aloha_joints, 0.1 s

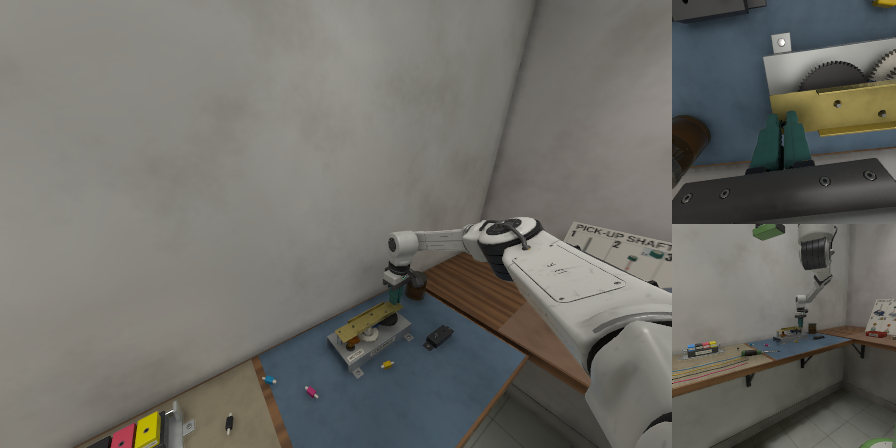R joints 81 88 -126 46 -65 64 159, 669 -533 983, 0 0 -100, 34 94 0, 9. Torso joints 571. Base. Camera 493 117 1531, 51 -78 -37, -84 -55 0
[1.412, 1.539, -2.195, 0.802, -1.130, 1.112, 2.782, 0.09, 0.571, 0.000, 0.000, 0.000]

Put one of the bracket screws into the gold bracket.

[1.411, 1.536, -2.196, 0.799, -1.130, 1.111, 2.780, 0.26, 0.571, 0.000, 0.000, 0.000]
